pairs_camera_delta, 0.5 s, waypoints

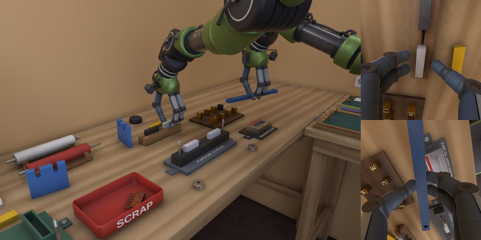R 233 -84 898, 4 95 32, 51 26 -82, 9, tips 0 -13 144, 12 13 147, -12 13 147. L -36 -1 867, 5 94 33, -74 -18 65, 30, tips 0 24 146, 12 -23 147, -12 -23 147. Base. Camera 368, 0 -93 -37

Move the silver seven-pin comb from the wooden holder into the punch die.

R: position x=+0 y=-1 z=+0 grip=-9 thumb thumb_x=+0 thumb_y=+28 thumb_z=-16 index index_x=+0 index_y=-25 index_z=-12 middle middle_x=+0 middle_y=-23 middle_z=-12 | L: position x=+0 y=+2 z=-1 rotation rx=+0.1 ry=+0.0 rz=+0.1 grip=+1 thumb thumb_x=+0 thumb_y=+0 thumb_z=+0 index index_x=+0 index_y=-1 index_z=+0 middle middle_x=+0 middle_y=-1 middle_z=+0 | base forward=+0 left=+0 turn_left=+0.0
